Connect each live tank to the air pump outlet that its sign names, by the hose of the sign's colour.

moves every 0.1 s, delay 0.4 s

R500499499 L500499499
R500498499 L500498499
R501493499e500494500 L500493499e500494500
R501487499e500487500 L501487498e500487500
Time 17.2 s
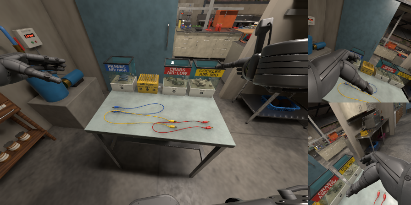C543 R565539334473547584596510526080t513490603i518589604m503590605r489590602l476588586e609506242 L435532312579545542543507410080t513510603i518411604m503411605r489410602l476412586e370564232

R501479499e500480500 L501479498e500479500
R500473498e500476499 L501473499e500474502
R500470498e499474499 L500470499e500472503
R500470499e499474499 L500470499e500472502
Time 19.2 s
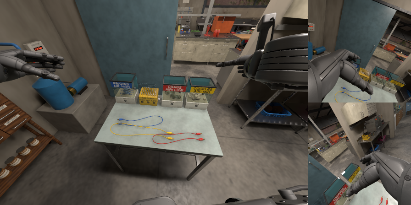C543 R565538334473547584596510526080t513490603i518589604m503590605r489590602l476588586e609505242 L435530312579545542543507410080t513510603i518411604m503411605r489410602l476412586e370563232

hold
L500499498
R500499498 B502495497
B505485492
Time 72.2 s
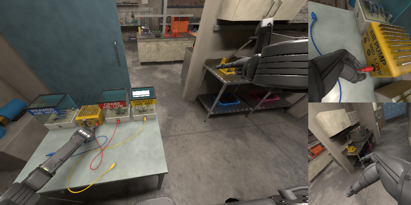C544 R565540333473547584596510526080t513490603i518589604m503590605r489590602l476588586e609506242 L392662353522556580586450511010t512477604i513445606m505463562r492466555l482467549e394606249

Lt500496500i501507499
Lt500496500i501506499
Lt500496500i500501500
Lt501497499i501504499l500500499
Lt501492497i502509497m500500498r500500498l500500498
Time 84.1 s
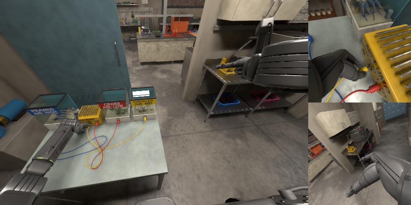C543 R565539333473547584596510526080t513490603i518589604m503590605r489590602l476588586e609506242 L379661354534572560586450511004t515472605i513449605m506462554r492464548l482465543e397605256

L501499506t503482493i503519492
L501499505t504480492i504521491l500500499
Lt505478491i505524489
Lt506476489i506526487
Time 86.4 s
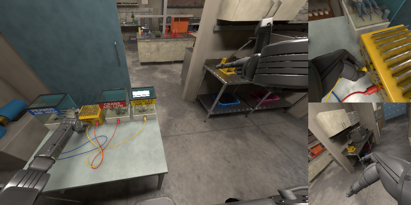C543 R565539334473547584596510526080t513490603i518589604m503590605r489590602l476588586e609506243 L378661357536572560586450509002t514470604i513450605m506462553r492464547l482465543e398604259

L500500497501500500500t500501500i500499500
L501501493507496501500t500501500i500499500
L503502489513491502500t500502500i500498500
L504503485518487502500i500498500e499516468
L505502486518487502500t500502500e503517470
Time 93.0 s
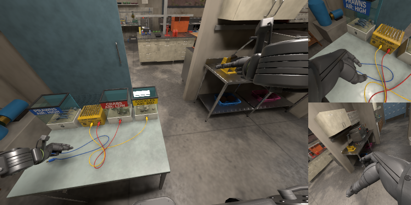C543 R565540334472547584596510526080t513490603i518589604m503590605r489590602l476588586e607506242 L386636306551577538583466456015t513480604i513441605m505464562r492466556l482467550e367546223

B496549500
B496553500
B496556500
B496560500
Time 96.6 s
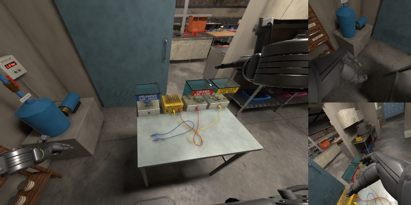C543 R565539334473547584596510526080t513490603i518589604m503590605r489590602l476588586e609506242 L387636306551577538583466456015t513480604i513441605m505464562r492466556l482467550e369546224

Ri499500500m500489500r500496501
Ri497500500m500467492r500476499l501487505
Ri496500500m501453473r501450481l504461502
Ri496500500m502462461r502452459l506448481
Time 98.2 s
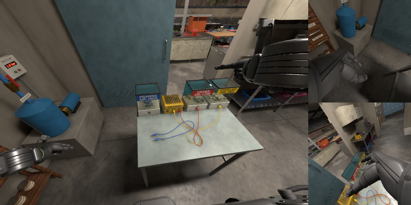C543 R565543334469547582595520524061t513489603i513589604m505537563r491534556l482532551e611508243 L387636306551577538583466456015t513480604i513441605m505464562r492466556l482467550e370546224

R468532492476507565500e522542507
R461523494473510573500e521548510
R457511498469513580500e519554513
R458498504465517585500e516559516
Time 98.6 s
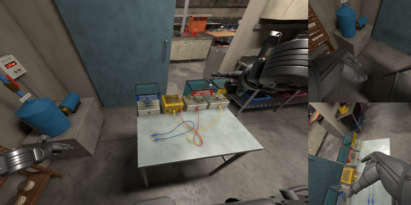C543 R560556332448541575570570511061t513489603i513589604m505537563r491534556l482533550e617517243 L387636306551577538583466456015t513480604i513441605m505464562r492466556l482467550e369546224

R465488513461520587500e512563519
R475483524456523588500
R485487535450524586500
R493499544444525583500e494566530
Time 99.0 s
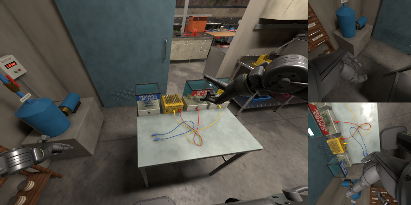C543 R545560331435509575484595474061t513489603i513589604m505537563r491534556l482533550e624535247 L387636306551577538583466456015t513480604i513441605m505464562r492466556l482467550e369546224

R496517549439524577500e488563531
R493537549434522570500
R484555543430518561500
R472569532429514553500e473549533
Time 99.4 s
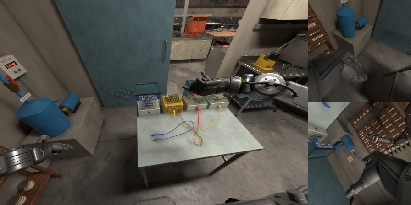C543 R539555342458500591410509458061t513489603i513589604m505537563r491534556l482533550e625557256 L387636306551577538583466456015t513480604i513441605m505464562r492466556l482467550e369546224

R461581519429511544500e469545532
R454594506428509534500e466543530
R450603492428508523500
R449603477432505514500
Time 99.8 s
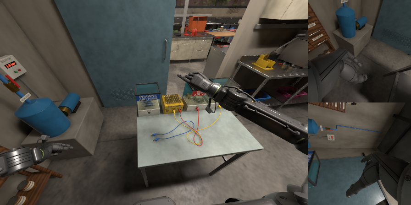C544 R534573358462545581434426511061t513489603i513589604m505537563r491534556l482533550e618576267 L387636306551577538583466456015t513480604i513441605m505464562r492466556l482467550e369546224

R451591465439502507500
R458573460449500502500
R466554462460499500500
R476536469472499499500
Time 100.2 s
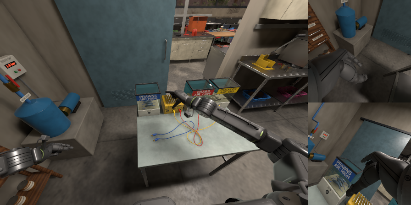C544 R517609356446579529463447577061t513489603i513589604m505537563r491534556l482533550e606590277 L387636306551577538583466456015t513480604i513441605m505464562r492466556l482467550e370546224

R486520480483499499500
R495508490492499499500
hold
hold
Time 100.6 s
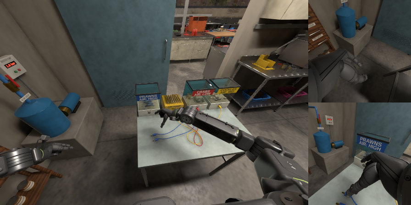C544 R504631342444581484464493593061t513489603i513589604m505537563r491534556l482533550e597597282 L387636306551577538583466456015t513480604i513441605m505464562r492466556l482467550e370546224

hold
hold
hold
hold
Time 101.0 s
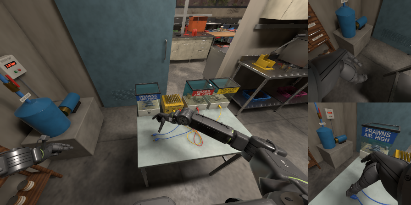C544 R502633339445581478463500593061t513489603i513589604m505537563r491534556l482533550e596597283 L387636306551577538583466456015t513480604i513441605m505464562r492466556l482467550e370546224

R502499498
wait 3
R501501499i500498501
R501507499t500506501i500490501
R500517499t500511501i500488501
R501530499501500501500t500512501i500489500e495508497
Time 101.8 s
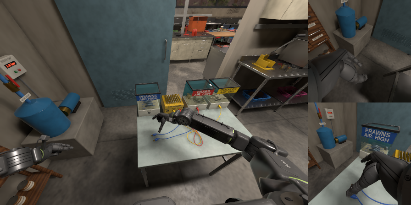C544 R502633339445581478463500593061t513489603i513589604m505537563r491534556l482533550e596597282 L387636306551577538583466456015t513480604i513441605m505464562r492466556l482467550e370546224

R501541499502500501500t500512500i500489500
R501547499t500512500i500487500
R501547499503500501500t500512500i500487500
R502542499t500511500i500490500
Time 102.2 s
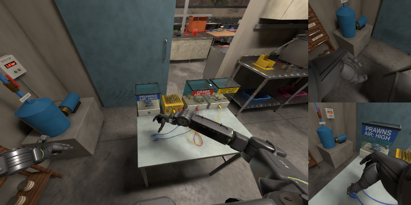C544 R502639339445580478463500593044t513500605i513576605m505537563r491534556l482533550e595599282 L387636306551577538583466456015t513480604i513441605m505464562r492466556l482467550e370546224

R501534498t500509500i500495500
R501522499t500499500
R501510499501501500500t500504499i501492499m500500499r500500499l500500499
Rt500503500i500499500m500499500r501500500l500499500
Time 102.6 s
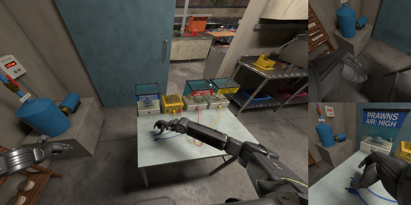C544 R502655339444580480462497593023t513514605i513561605m505537562r491534556l482533550e592604280 L387636306551577538583466456015t513480604i513441605m505464562r492466556l482467550e370546224

Rt500505499i500497499r500500499l501500500
Rt500501500i500503500m500500501r500500501l500500501
R501500500t500501500
R499505504
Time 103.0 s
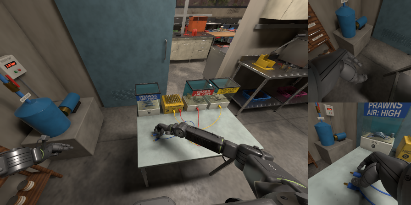C544 R502661339443580481463496593015t513519604i513556605m505537562r492534555l482533550e591606279 L387636306551577538583466456015t513480604i513441605m505464562r492466556l482467550e370546224

R496511508
R496516508
R497518507
R499516503
R500513501r500500499
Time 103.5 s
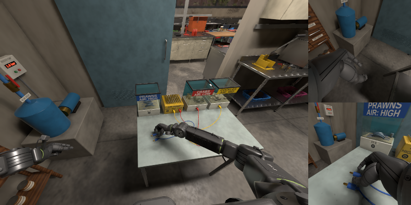C543 R502662340444580481463496593014t513520604i513558605m505537563r492534556l482533550e589606280 L387636306551577538583466456015t513480604i513441605m505464562r492466556l482467550e370546224

R501508499
hold
hold
Rt498499501
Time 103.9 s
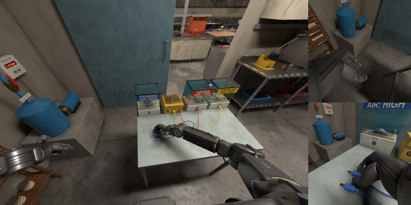C544 R501668342443580481463496593014t513521604i513558605m505537563r492534556l482533550e585608281 L387636306551577538583466456015t513480604i513441605m505464562r492466556l482467550e370546224

hold
Rt498501500i499499500
Rt498505500i499497501
hold
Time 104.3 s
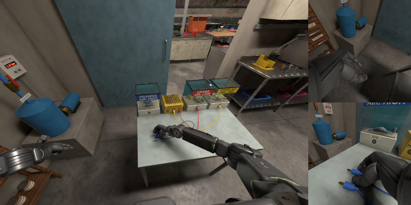C543 R501669343443580481463496593014t514521604i513558605m505537563r492534555l482533550e585608282 L387636306551577538583466456015t513480604i513441605m505464562r492466556l482467550e370546224

Rt498505500i500495500
Rt498505500i501493500
Rt498505500i501493500
Rt498506500i501494500
Rt498504499i501496499
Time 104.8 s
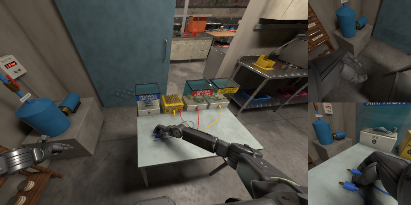C543 R501669343443580481463496593009t515524605i512555606m505537563r492534555l482533550e585608282 L387636306551577538583466456015t513480604i513441605m505464562r492466556l482467550e370546224

Rt498510497i501491497m500500498r500500499l501500499
Rt498515494i502486494m500500497r500500497l501500498
R500500499t499517494i503485494
R500494499500502499500m500500497l501500498
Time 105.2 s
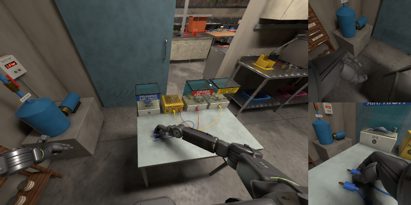C543 R501669343443580481463496593005t515526606i513550606m505537563r492534555l482533550e585608282 L387636306551577538583466456015t513480604i513441605m505464562r492466556l482467550e370546224

R500487500499503499500r500500498l501500498
R500483500495507499500t499514495i500487495m500500497r500500498
R500484501492512498500t501509497i499492497r500500498l500500498
R500486503489516497500t502507498i499493498m500500497r500500498l500500498
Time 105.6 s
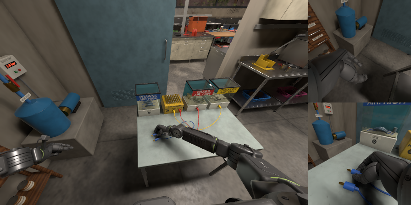C543 R501669343444581481464496593003t515527605i515549606m506537560r492534553l483533548e585608281 L387636306551577538583466456015t513480604i513441605m505464562r492466556l482467550e370546224

R500487505488518497500i501493498
R499487507487519498500m500500498r500501499l500501499
R499488507487520499500
R498489509487520500500
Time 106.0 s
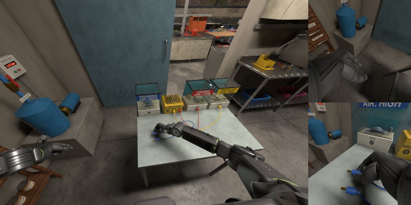C544 R501663343443580481475505597004t514527605i513550606m506537556r492533550l483533546e585609279 L387636306551577538583466456015t513480604i513441605m505464562r492466556l482467550e370546224

R498490510488520501500r499501499l500501499e486503506
R498492511488520501500
R498494512488520502500
R497496512488520503500
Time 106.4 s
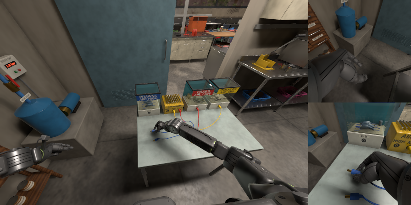C544 R500659346440578482499521598004t514527605i513550606m506537555r492534549l482534545e582612279 L387636306551577538583466456015t513480604i513441605m505464562r492466556l482467550e370546224

R497497512489520503500
R497498512489521504500
R497498513490521504500
R497499513491521505500
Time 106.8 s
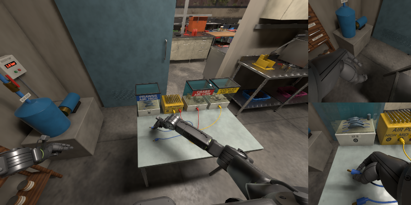C544 R499657351435574486521536591004t514527605i513550606m506537555r491535548l482535544e576613281 L387636306551577538583466456015t513480604i513441605m505464562r492466556l482467550e370546224

R498500513491521505500
R497500513492521506500
R497500513492521506500
R497501513493522506500t502508498
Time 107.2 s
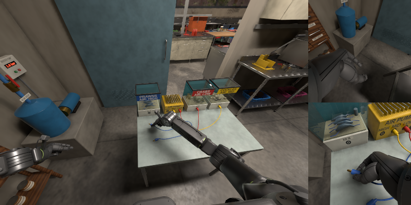C544 R497656356428570494541548577004t514527605i513550606m506537555r491535548l482535544e570614282 L387636306551577538583466456015t513480604i513441605m505464562r492466556l482467550e370546224

R497502512494522507500e482501503
R496502512495522507500t502510497i501491497m500501499r500501500e482501503
R496503512496522507500t501508497i501492497e482501502
R496505512496522507500t501507498i501493498
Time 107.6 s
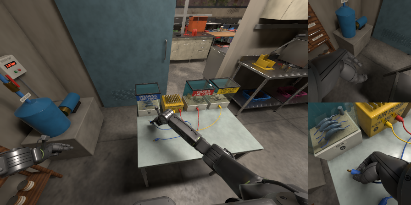C544 R496657361424564507555559559004t515527605i513550606m506537555r491535548l482535544e563615283 L387636306551577538583466456015t513480604i513441605m505464562r492466556l482467550e370546224

R496506511496522507500t500508498i501492497
R496508510497522507500t500507498i501493498
R497508510498523507500m500500501
R497508510498522506500t500509497i501491497
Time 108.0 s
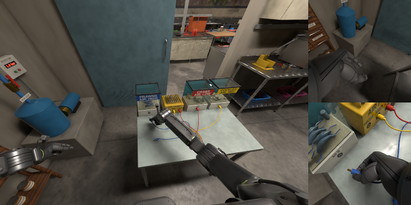C544 R494658366422558524563567540004t516527604i513550606m506538554r491536548l482535544e557616284 L387636306551577538583466456015t513480604i513441605m505464562r492466556l482467550e370546224

R497506510499520505500t501510497i502489496m500500499r500500499
R498504511499516504500t500508498i501491497m500500499
R499503511500511503500t500507499i501493498
R500501509t500507498m500500501
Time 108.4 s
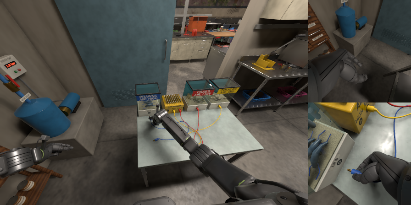C544 R493661371427553542565574520004t515528604i513550606m506538554r491536548l482535544e549617283 L387636306551577538583466456015t513480604i513441605m505464562r492466556l482467550e370546224

R500500505r500500501
R501499502500501500500
hold
hold
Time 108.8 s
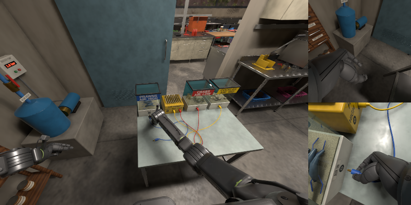C544 R492662375432550553564577509004t515527605i513550606m506538554r492536548l482535544e544615285 L387636306551577538583466456015t513480604i513441605m505464562r492466556l482467550e370546224

hold
R500499501501501500500
R499498503501502500500
R499497505502502500500
R499497505502502500500
R500497505
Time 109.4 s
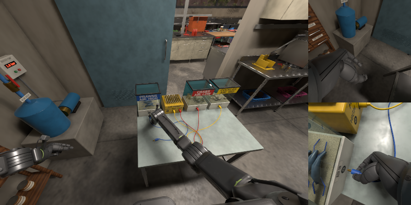C544 R492662376432551553564576509004t515527604i513550606m506538554r492536549l482535544e543615285 L387636306551577538583466456015t513480604i513441605m505464562r492466556l482467550e370546224

R500498505
R501499504
R501500503
hold
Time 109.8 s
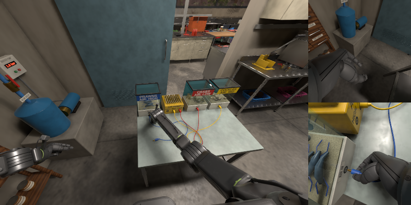C544 R491661378434549556564576509004t515527604i513550606m506538554r492536549l482535544e542614286 L387636306551577538583466456015t513480604i513441605m505464562r492466556l482467550e370546224

hold
Ri501491497
Ri501492497
hold
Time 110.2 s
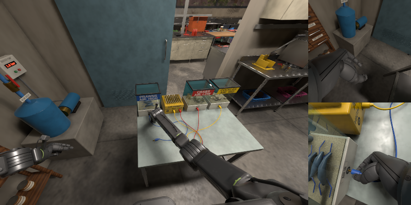C544 R491661380434549556564576509004t515527604i513550606m506538554r492536549l482535544e541612287 L387636306551577538583466456015t513480604i513441605m505464562r492466556l482467550e370546224

R500499500t502510497i502490496
R500499501t503516495i503484494
R500499503501499501500t503523491i504478490m500500499r500500499
R500498505t503525489i504476488l500500499
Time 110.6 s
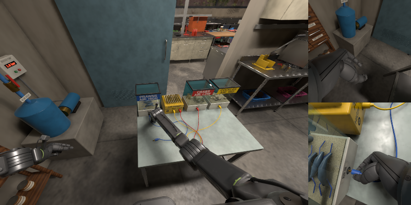C544 R491661380434549556564576509004t515527604i513550605m506538554r492536549l482535544e541612288 L387636306551577538583466456015t513480604i513441605m505464562r492466556l482467550e370546224

R500498506t504527488i505473487r500501499
R499498506t504526488i505473486m500500499r500501499
hold
R499499504
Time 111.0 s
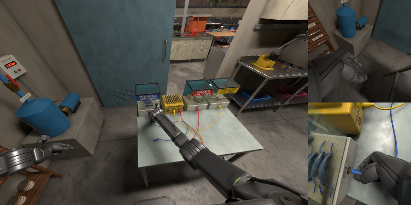C543 R491661380433549556564576509003t515528604i514550605m506538554r492535548l482535544e540612288 L387636306551577538583466456015t513480604i513441605m505464562r492466556l482467550e370546224

hold
hold
R501499500t503520492i504479491
R502500498t501507498i501493498
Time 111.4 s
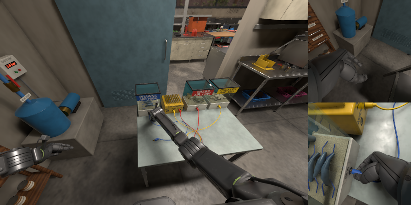C543 R490661382433549556564577510002t514529604i513550605m506538553r492536547l482535543e539611289 L387636306551577538583466456015t513480604i513441605m505464562r492466556l482467550e370546224

R502500497t500499500i500501500
R502500497501501500500t500499500i500501500
R501501494503504500500t500499500i500501500
R501502491505508501500t500498500i500502500
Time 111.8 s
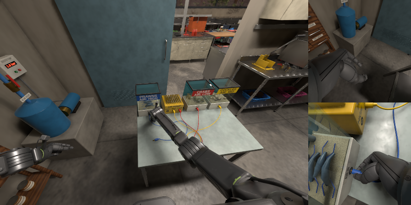C543 R491661382433549556564577510002t515529604i513550605m506538553r492536547l482535543e540611289 L387636306551577538583466456015t513480604i513441605m505464562r492466556l482467550e370546224

R501502488507510502500t500498500i500503500
R501502488508511502500t500498499i500502499e501512485
R501501491m500500501
Rt499499500m500499504r500498502l500500502
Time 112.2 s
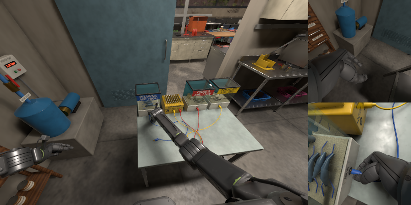C544 R491662380435548559564576510006t515526605i513553606m506538553r492536547l482535543e540613286 L387636306551577538583466456015t513480604i513441605m505464562r492466556l482467550e370546223

R501500498501501500500i500500501m500500505r500499503l500499503
Rm499500505r500498506l501498505
Rt499500500m499500502l500499503
Rm500500502r500500503l500500503
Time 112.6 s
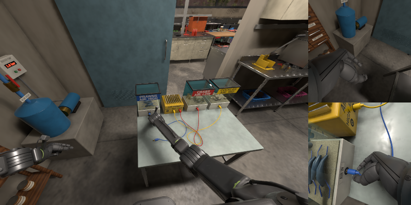C543 R491662378441542569564577508009t514524604i513555605m506538554r492536547l482535543e541617282 L387636306551577538583466456015t513480604i513441605m505464562r492466556l482467550e370546224

Rm500500502r500500502
Rt499502500i500495499m500499504r500500502l501500502
Rt499504500i500493499
R501499500t500504500i500494500
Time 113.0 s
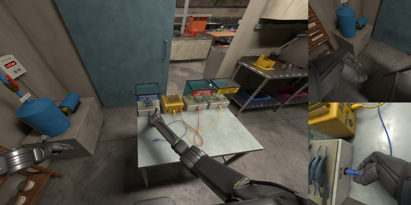C544 R491662377441541570564576509010t513524604i513555606m505537559r492534553l482533548e541617282 L387636306551577538583466456015t513480604i513441605m505464562r492466556l482467550e370546224

Rt500504500i500496500
Rt500504500i500495500
Rt500504500i501495500
Rt501502499i501496499
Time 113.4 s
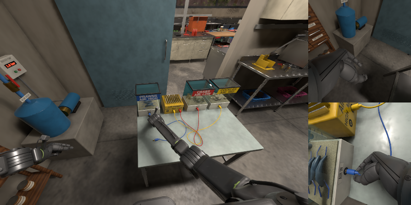C544 R491662377441541570564576509003t512527604i513549605m505536563r492534555l482533550e541617282 L387636306551577538583466456015t513480604i513441605m505464562r492466556l482467550e370546224

Rt501508498i502491497m500500498r500500498l500500499
Rt501507498i501492497m500500497l500500498
R501498501r500500497
R501498502t501508498i501491497m500500497l500500498
